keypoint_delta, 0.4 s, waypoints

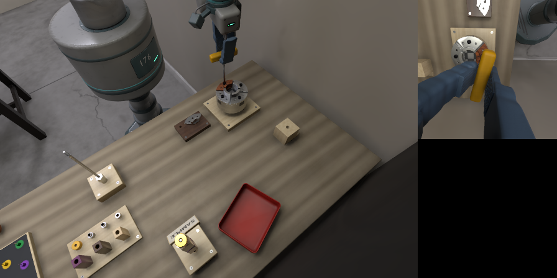R 9 423 520, 1 100 0, -35 0 94, 16. Base. Camera 621, -6 86 50, 100 7 0

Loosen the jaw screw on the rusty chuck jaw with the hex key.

R497500496502501527489500472 B500500500
